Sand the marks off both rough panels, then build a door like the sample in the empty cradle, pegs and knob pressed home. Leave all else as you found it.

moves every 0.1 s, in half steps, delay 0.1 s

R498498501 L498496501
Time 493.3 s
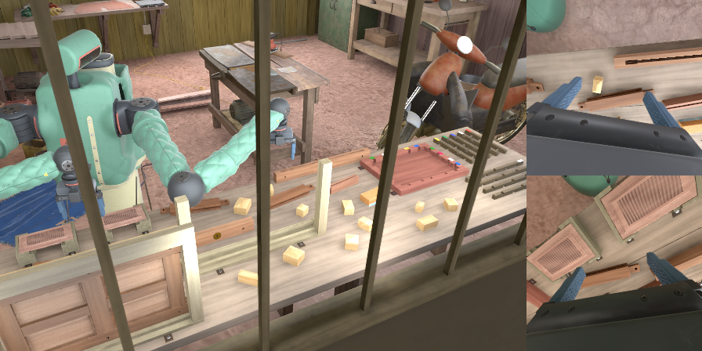C533 R345731542500600500599500513110e226705515 L508733636500600500599500513110e432701542

R498494501 L498492501
R498484501e502492501 L499484502e491494495
R499470502e502478501 L499470502e491480495
R499456504e502466501 L497456503e491468495
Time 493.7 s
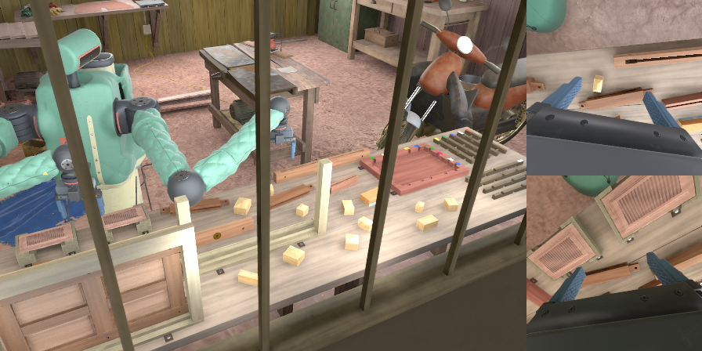C533 R345729542500600500599500513110e226704515 L508731636500600500599500513110e432700542

R497448503e502460501 L497448503e491462495
R497444503e502458501 L497444503e491458495
R498446501e502458499 L498446501e488458497
R499452502e502460501 L498450501e491462495
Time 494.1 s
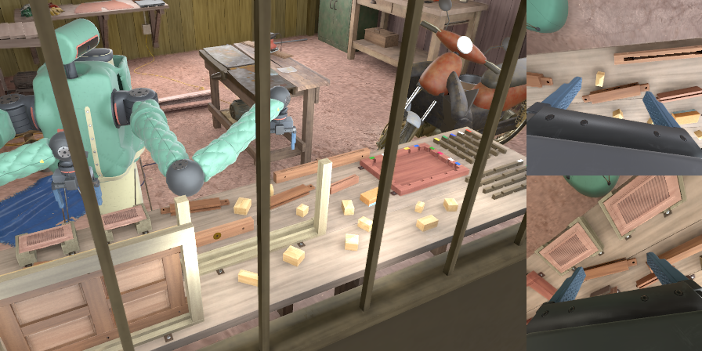C533 R345718542500600500599500513110e227694515 L508720636500600500599500513110e432691542

R498456501e502462501 L499454502e491466495
R498456501e500464500 L499456502e491466495
R498460501e502468501 L498460501e489470495
R497464503e502472501 L497462503e489472495
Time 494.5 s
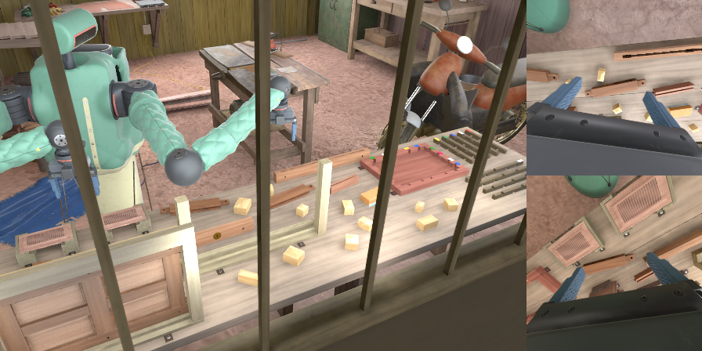C533 R345709542500600500599500513110e227684515 L508711636500600500599500513110e432681542

R497460503e502468501 L497458503e489470495
R499456504e502466501 L497456503e489468495
R499454502e502462501 L498454501e489464495
R498456501e500462500 L499454502e489464495
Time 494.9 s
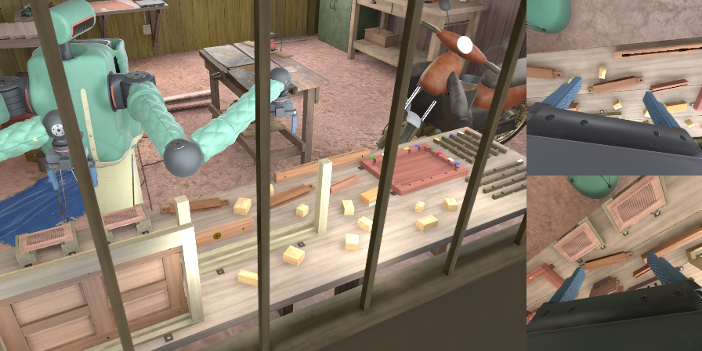C533 R345701542500600500599500513110e227676515 L508702636500600500599500513110e432673542

R498468501e500472500 L498466501e488474497
R498480501e500484500 L498478501e487484496
hold
hold
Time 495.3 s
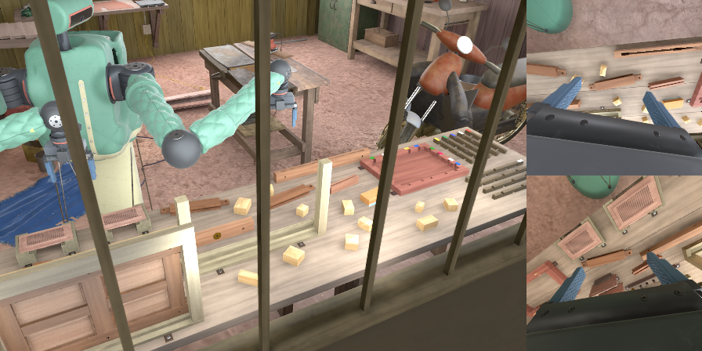C533 R345695542500600500599500513110e226668515 L508696636500600500599500513110e432665542

hold
hold
L497496503
B500501500
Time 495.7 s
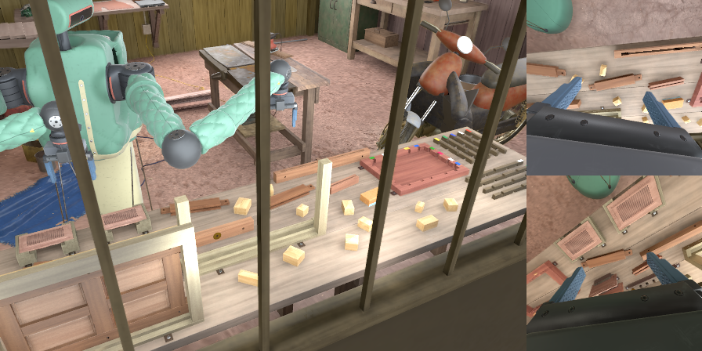C533 R345695542500600500599500513110e226668515 L508697636500600500599500513110e432665542

B499504502
B497508504
B495513505
B494519507
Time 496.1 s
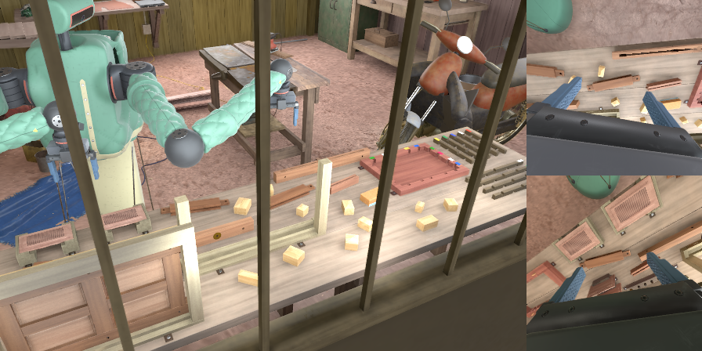C533 R348695543500600500599500513110e229668515 L510696638500600500599500513110e434665543

B493524509
B491528512
B489531513
B488536515
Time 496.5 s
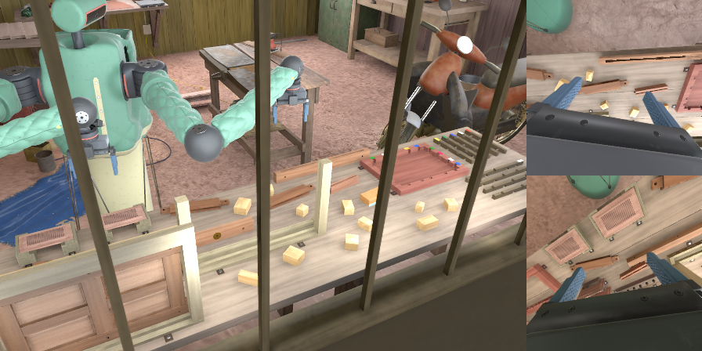C533 R363695549500600500599500516110e243668517 L522697650500600500599500516110e447665551

B487540516
B486543518
B484546519
B483548520
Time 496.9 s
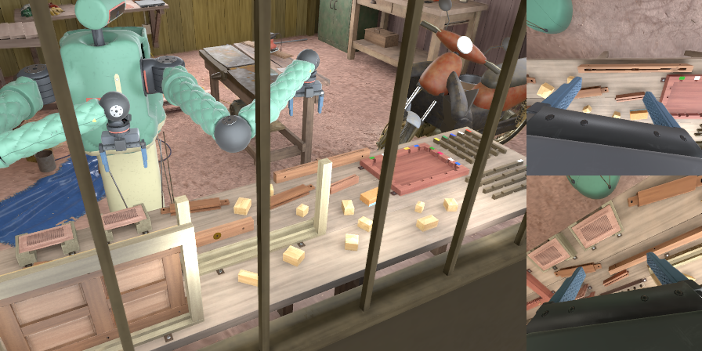C533 R386695560500600500598500521110e266668522 L539697668500600500598500521110e469665566

B482551521
B482554522
B482555523
B481555523
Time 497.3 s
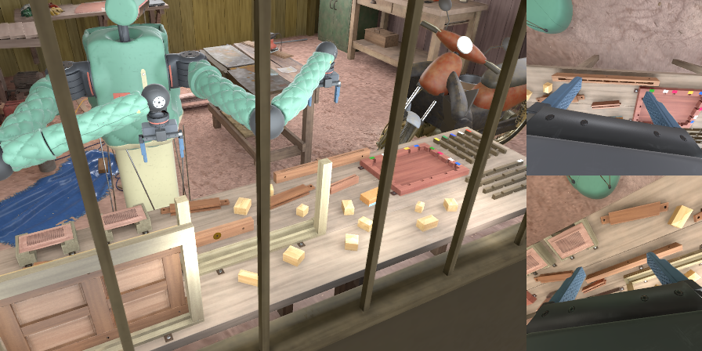C533 R414695576500600500596500527110e296668530 L560697694500600500596500527110e496665586

B480556524
R495496503 B481557524
B481557524
L498496501 B481557523
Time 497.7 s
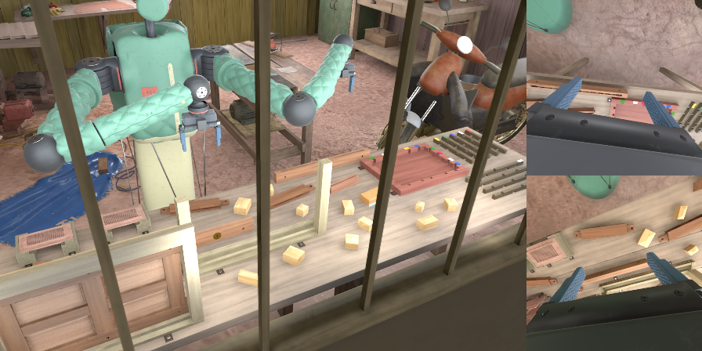C533 R443695595500600500594500534110e329668541 L581696723500600500594500534110e524665611

B481555522
B482553522
B482551522
B483549521
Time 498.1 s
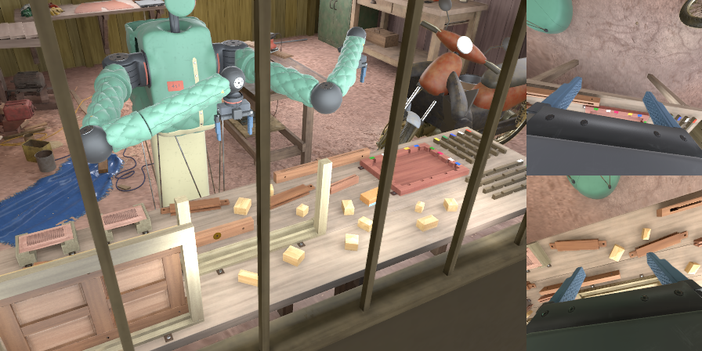C533 R471695616500600500591500541110e360668554 L599697753500600500591500541110e550665637

B484546519
B485544518
B486541517
B488536515
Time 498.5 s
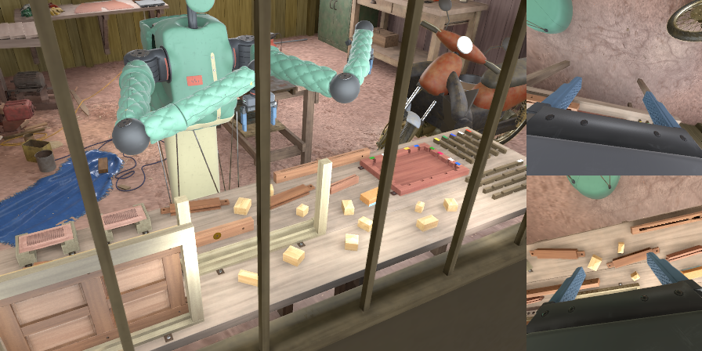C533 R492695635500600500589500546110e386668567 L613697779500600500589500546110e571665661

B490532513
B491529511
B492524510
B493519508
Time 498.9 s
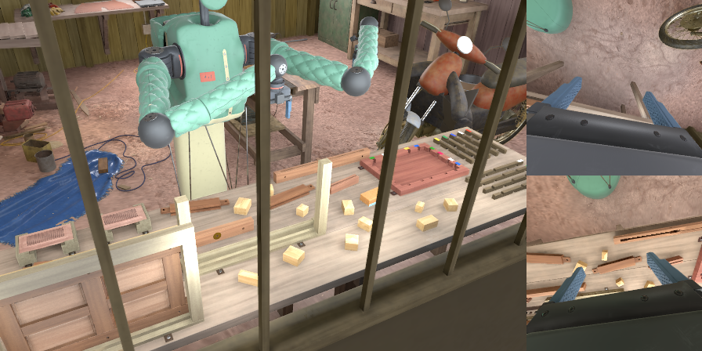C533 R506695648500600500587500549110e404668577 L621697796500600500587500549110e585665678

B495515506
B497510504
B499505502
hold
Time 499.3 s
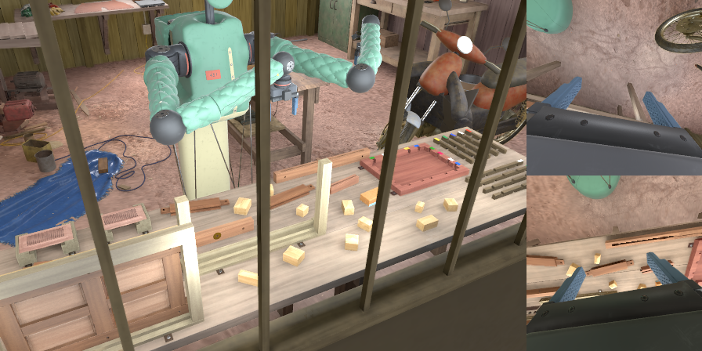C533 R512695654500600500586500551110e412668582 L625697805500600500586500551110e591665687

hold
hold
hold
R501498502 L499498504
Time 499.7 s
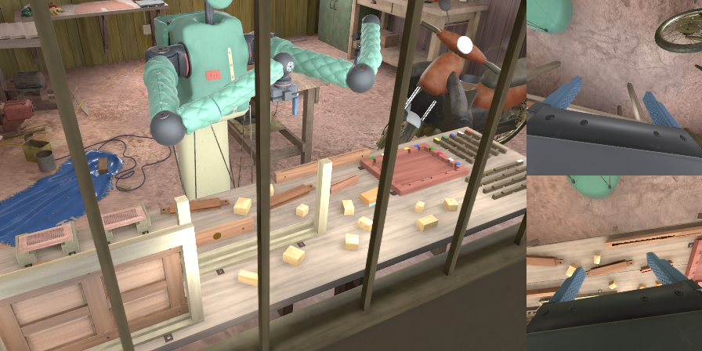C533 R512695654500600500586500551110e413668582 L625696804500600500586500551110e592665687

R507504496500494500500e502484501
R517512491500488500460e502468499
R537522480500480500460e516482503
R556532473500472500460
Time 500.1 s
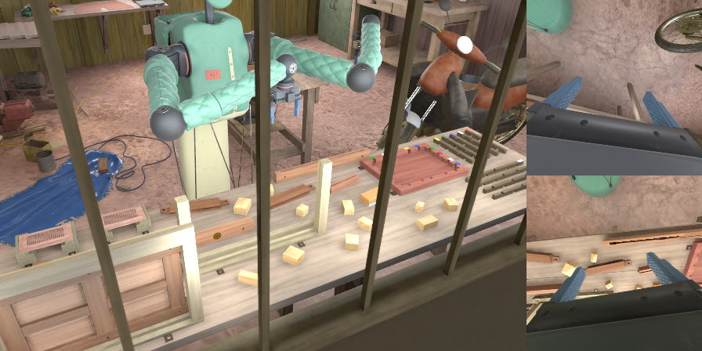C533 R516697652499600500583501556102e413664582 L625697804500600500586500551110e592665688

R565538469501466498478
R568542466501464498500
R568540466501462498500
R568540466498462499500
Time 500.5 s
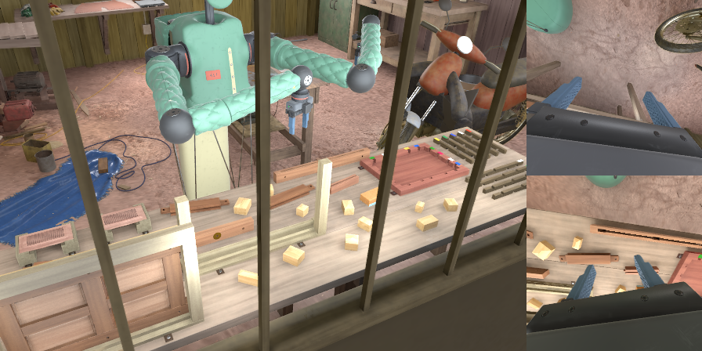C533 R531706645499600501566500575069e420668584 L625697804500600500586500550110e592665687

R568542468498464499500
R570542466499464498500
R570542466501462498500e549514519
R569540464498462499500
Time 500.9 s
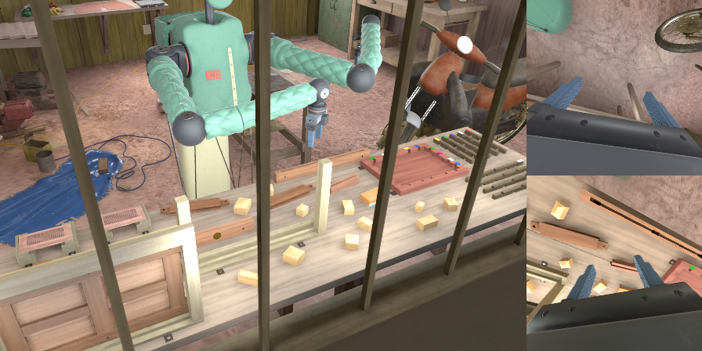C533 R546716637499600500543500590069e430672587 L625697804500600500586500550110e592665687

R571540465499464498500
R570540466501464498500
R568540466501464498500
R570540466499462498500
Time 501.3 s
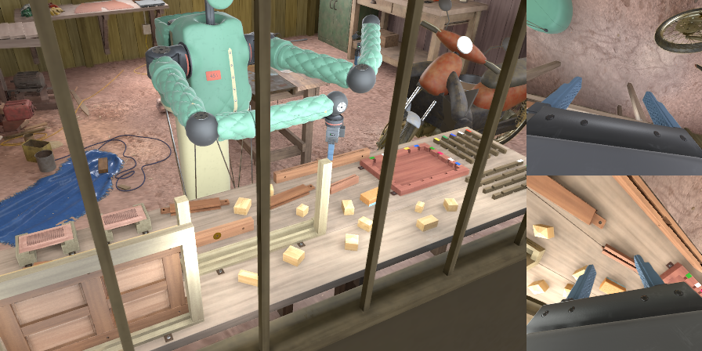C533 R562726630499600501516499599069e440674592 L625697804500600500586500550110e592665687

R570542466499462498500
R570542466498462499500e567516541
R570540466498464499500e572510544
R570538466499464498500e569516548
